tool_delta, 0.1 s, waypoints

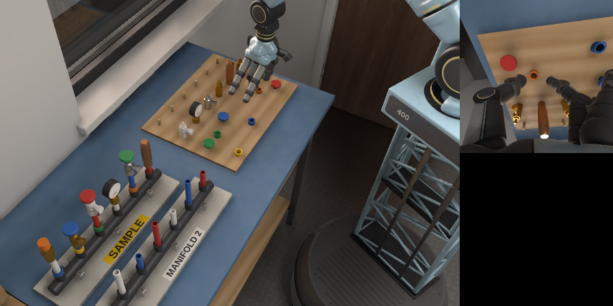R 134 1081 1278, 0 100 -1, -63 -1 -78, 39, tips 0 -32 176, 30 125 157, 0 30 179, -30 125 157. Base. Camera 1154, 2 75 66, 100 -2 0

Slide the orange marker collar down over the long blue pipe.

R494495512500500482501t500500500i500500500m500500500r500500500 B500500499
